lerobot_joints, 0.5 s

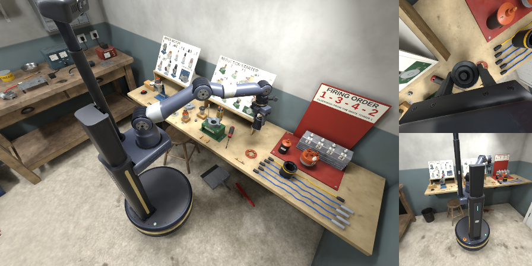R joints 42 68 21 -6 86 -23, 551 -480 1008, 0 -14 -99, -33 -93 13, 56. Torso joints 536. Base. Camera -322 -719 1771, 53 44 -73, 63 -77 0
{"j1.pos": 42.4, "j2.pos": 68.2, "j3.pos": 20.7, "j4.pos": -5.9, "j5.pos": 85.5, "j6.pos": -22.7, "grip.pos": 51, "t1.pos": 536.0, "forward.pos": 0.0, "left.pos": 0.0, "turn_left.pos": 0.0}

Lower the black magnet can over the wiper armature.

{"j1.pos": 30.4, "j2.pos": 58.3, "j3.pos": 28.3, "j4.pos": -16.3, "j5.pos": 98.6, "j6.pos": -12.8, "grip.pos": 42, "t1.pos": 536.1, "forward.pos": 0.0, "left.pos": -0.1, "turn_left.pos": 0.0}
